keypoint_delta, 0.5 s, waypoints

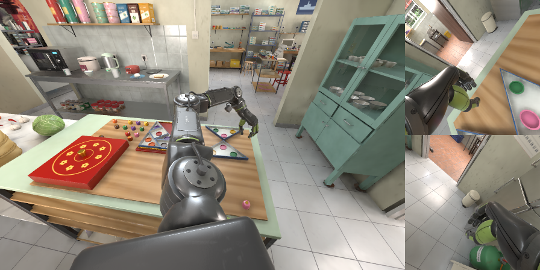R 342 317 -478, 0 100 0, 100 0 -8, 15, tips 15 32 125, 21 62 125, 4 62 125, -12 62 122, -27 64 109. L 234 449 592, 1 100 3, -85 -1 52, 26, tips 15 -26 125, 21 -67 126, 4 -68 126, -13 -68 122, -28 -66 109. Base. Head 80 37. Camera 547, 0 61 79, 100 0 0

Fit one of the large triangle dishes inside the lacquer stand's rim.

R500500500496500501504500500i500500500m500499500r500500500l500500500 L412522445536501492464501501t502487497i499511498m500508498r500506500l500501500 B500500500
